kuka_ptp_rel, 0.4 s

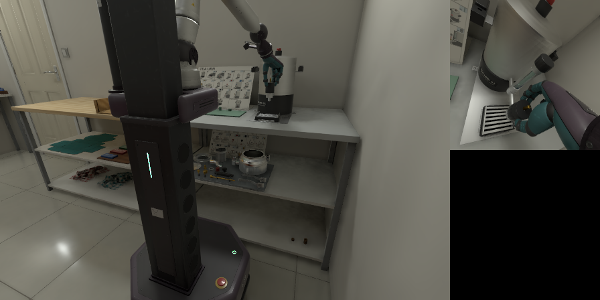R joints 5 22 -29 113 40 14 -35, 491 -230 965, -1 0 -100, 86 -51 -1, 40, tips 15 19 125, 24 74 126, 6 74 125, -10 40 66, -21 39 60. Torso joints 664. Base. Camera -598 -419 1044, 86 35 -37, 37 -93 -2

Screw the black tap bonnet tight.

PTP_REL {A1 -23.36, A2 5.27, A3 -23.25, A4 0.03, A5 -8.84, A6 0.18, A7 28.67}
GRIP(35.7)
SET_thumb({thumb_x 0.2, thumb_y -1.0, thumb_z 0.4})
